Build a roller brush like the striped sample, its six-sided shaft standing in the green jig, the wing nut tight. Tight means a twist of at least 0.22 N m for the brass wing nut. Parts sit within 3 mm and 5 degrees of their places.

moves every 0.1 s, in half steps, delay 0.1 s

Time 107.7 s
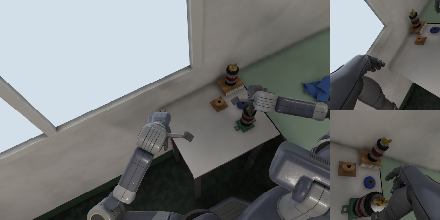C561 R566771396500600500507500600055t515499624i515594625m506543574r490540566l478539559e641739362 L480731347500600500493500400096t515512623i521394624m504394625r487393622l472396602e434725275

R481498535e480490517
R491498536e492488511
R507498537
R525498533t501504501
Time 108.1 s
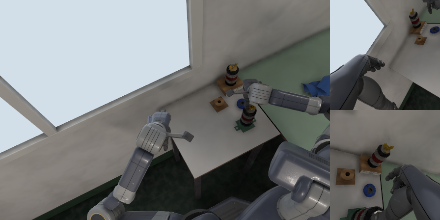C561 R564771405500600500507500600058t515496624i515594625m506543574r490540566l478539559e638737365 L480731347500600500493500400096t515512623i521394624m504394625r487393622l472396602e434725275

R538498523
R545500502t499505501
R544500482t498504501
R533500463t496502500e531502473
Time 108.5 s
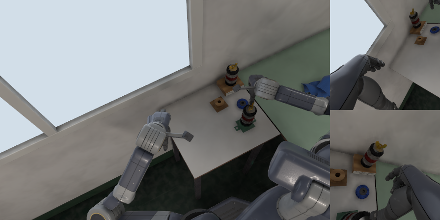C561 R572771407500600500507500600052t518502625i515594625m506543574r490540566l478539559e645738359 L480731347500600500493500400096t515512623i521394624m504394625r487393622l472396602e434725275

R516500453
R495500452t496498499
R478500459t497496499
R462500473t499495499
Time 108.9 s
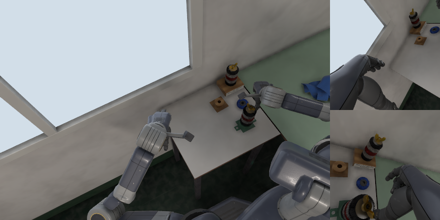C561 R572771398500600500507500600051t513503625i515594625m506543574r490540566l478539559e646739358 L480731347500600500493500400096t515512623i521394624m504394625r487393622l472396602e434725275

R452500491t501495500
R455498511t502495500e456492535
R463498525t503497500e466488529
R481498539t504499500
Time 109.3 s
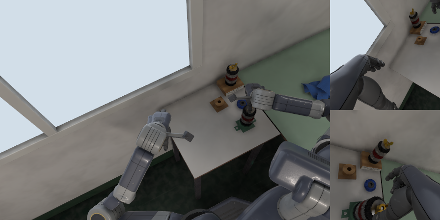C561 R563772400500600500507500600057t511496624i515594625m506543574r490540566l478539559e638738364 L480731347500600500493500400096t515512623i521394624m504394625r487393622l472396602e434725275

R498498543t505501500
R520498540t505503501
R535498529t503505501
R544500514t501506501
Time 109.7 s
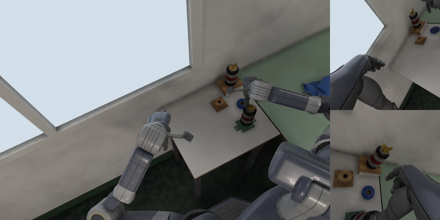C561 R566771408500600500507500600059t518495624i515594625m506543574r490540566l478539559e639737363 L480731347500600500493500400096t515512623i521394624m504394625r487393622l472396602e434725275

R548500495t499507501e540500472
R541500474t497506501e536500473
R529500460t495503500e527504476
R509500452t494500500
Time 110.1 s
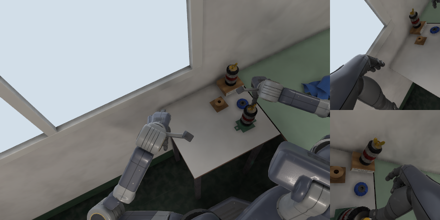C561 R574772404500600500507500600050t519504625i515594625m506543574r490540566l478539559e647738357 L480731347500600500493500400096t515512623i521394624m504394625r487393622l472396602e434725275

R489500453t494498499
R471500464t495496499
R458500478t498494499
R453500497t500494499
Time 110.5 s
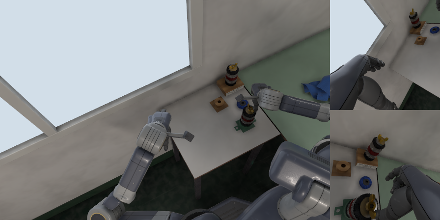C561 R570772397500600500507500600050t511504624i515594625m506543574r490540566l478539559e645739358 L480731347500600500493500400096t515512623i521394624m504394625r487393622l472396602e434725275

R458500514t503494499e460492530
R468498533t505496500e471488524
R486496542t506498500e484490514
R506496544t506501501e500494502
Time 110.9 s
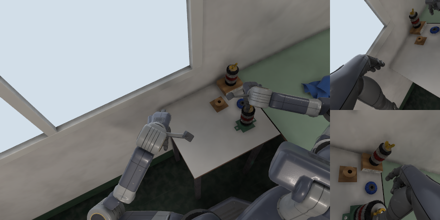C561 R562772403500600500506500600059t513495623i515594625m506543574r490540566l478539559e637738365 L480731347500600500493500400096t515512623i521394624m504394625r487393622l472396602e434725275

R524498537e517496491
R540500525t502504501e530498482
R548500507t500506501
R546500485t498507501
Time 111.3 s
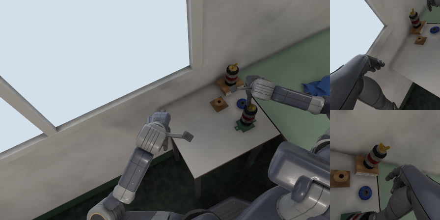C561 R569772408500600500507500600057t521496624i515594625m506543574r490540566l478539559e642737361 L480731347500600500493500400096t515512623i521394624m504394625r487393622l472396602e434725275

R538500468t494505501
R524500456t493503500
R505502451t492499500
R483502454t493495499e489500510
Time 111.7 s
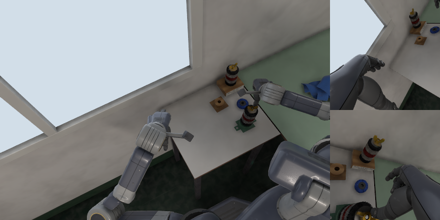C561 R574772402500600500507500600049t517505625i515594625m506543574r490540566l478539559e647739357 L480731347500600500493500400096t515512623i521394624m504394625r487393622l472396602e434725275

R465500465t495495499
R455500482t498493499
R454498503t501494499
R461498522t504495499
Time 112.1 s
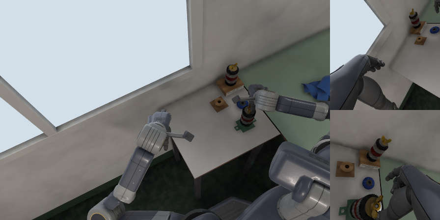C561 R567772397500600500507500600053t509501624i515594625m506543574r490540566l478539559e642739361 L480731347500600500493500400096t515512623i521394624m504394625r487393622l472396602e434725275

R475498536t506497500
R494498543t506499500
R514498542t506502501e508488499
R533500532t504503501
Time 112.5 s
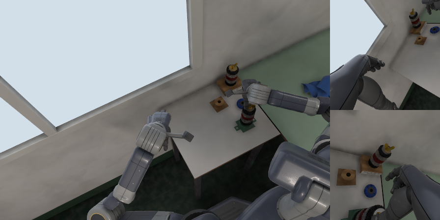C561 R563772406500600500506500600060t515494623i515594625m506543574r490540566l478539559e638738364 L480731347500600500493500400096t515512623i521394624m504394625r487393622l472396602e434725275

R543498518t502505501
R548498499t499507501
R544500480t496507501
R535502463t492505501
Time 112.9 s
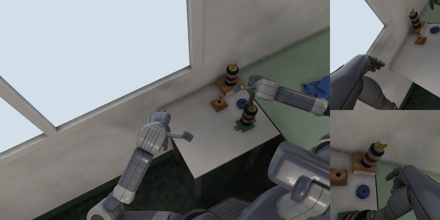C561 R572772407499600500507500600055t525499624i515594625m506543574r490540566l478539559e645739359 L480731347500600500493500400096t515512623i521394624m504394625r487393622l472396602e434725275

R520502455t490503500e520502483
R495500452t492499499
R476500459t493497499
R462500475t495494499
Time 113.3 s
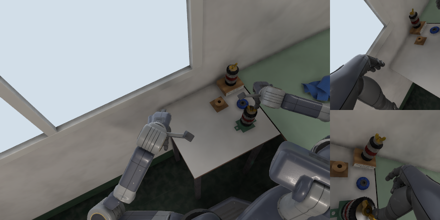C561 R572772398500600500507500600048t512505625i515594625m506543574r490540566l478539559e646740358 L480731347500600500493500400096t515512623i521394624m504394625r487393622l472396602e434725275

R458500490t499493499
R473498496t502494500
hold
Rt505497500
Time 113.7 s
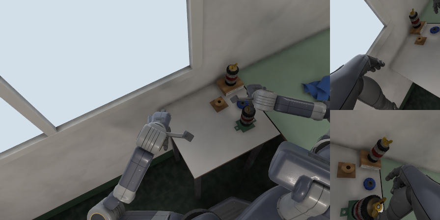C561 R566772397500600500507500600055t510499624i515594625m506543574r490540566l478539559e641740361 L480731347500600500493500400096t515512623i521394624m504394625r487393622l472396602e434725275

Rt505499500
R504494497t504505500i500494500
R509478495t503513501i500488500
R512466486t502513500i500488500e507482503
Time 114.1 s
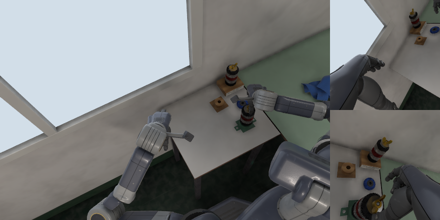C561 R567770397500600500507500600048t514503624i515588625m506543574r490540566l478539559e641739361 L480731347500600500493500400096t515512623i521394624m504394625r487393622l472396602e434725275

R506472469t501512500i500488500e503486506
R501484464500488500500t501510500i500488500e508494497
R497494476500450500500t500510500i500488500e542498468
R499498492500416500500t500509500i500495500e568494442
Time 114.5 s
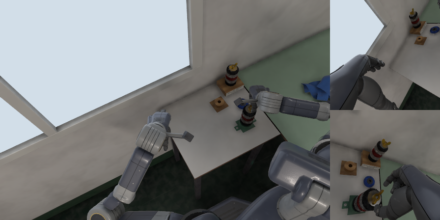C561 R567766391500600500497500600028t515516624i515574626m506543574r490540566l478539559e642737361 L480731347500600500493500400096t515512623i521394624m504394625r487393622l472396602e434725275

R502498498500404500500t500509500i500495500
R502498498500404500500t500503500i500493499r500500499
R500498500500406502500t500501500i500496500r499500500e537484462
R500498500500406502500t500505499i500495499
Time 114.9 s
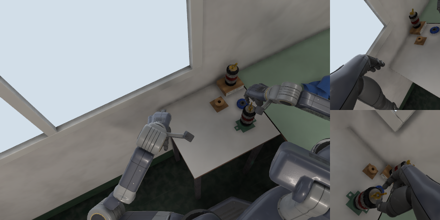C561 R567766390501600500433501574016t515524624i515566625m506543574r490540566l478539559e656736349 L480731347500600500493500400096t515512623i521394624m504394625r487393622l472396602e434725275

R502498500500406502500t500502500i500501500
R500498500500406502500t500505499i500495499r500500499
R500498500500404500500t500500501i500502500r501500500
R500500498500400500500t500504499i500497499e457490553
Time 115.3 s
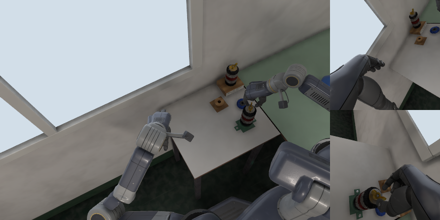C561 R567766391501600500400501503010t515528624i516563625m506543574r490540566l478539559e654735351 L480731347500600500493500400096t515512623i521394624m504394625r487393622l472396602e434725275

R499500496500400500500t499499501i499503501
R499498496500400500500e442474561
R500498498500400500500e434464562
R502498498500400500500e428464559
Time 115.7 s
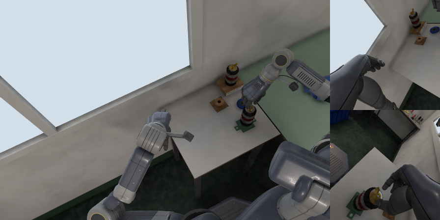C561 R567766390500600500426500433013t515527625i515566626m506543574r490540566l478539559e642729364 L480731347500600500493500400096t515512623i521394624m504394625r487393622l472396602e434725275

R501500496500400500500e429438555
R500500498500400500500e430406548
R500498498500400500500e425394539 Le500500500
R502498498500404500500e421402528
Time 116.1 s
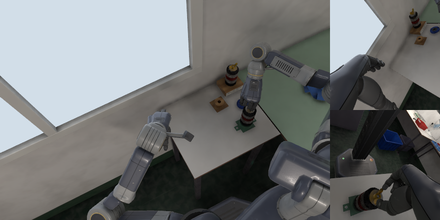C561 R567766390500600500493500400013t515527625i515566626m506543574r490540566l478539559e627712375 L480731347500600500493500400096t515512623i521394624m504394625r487393622l472396602e434725275

R502498500500436502500e443432514
R502498500500474502500
hold
R502500498
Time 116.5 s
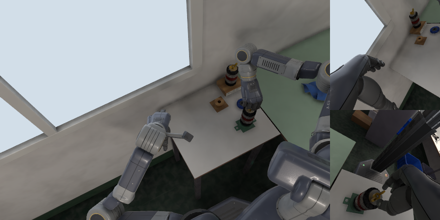C561 R567766390500600500522500403013t515527625i515566626m506543574r490540566l478539559e621703376 L480731347500600500493500400096t515512623i521394624m504394625r487393622l472396602e434725275

hold
Re498514502
Re502526502
Re504536501
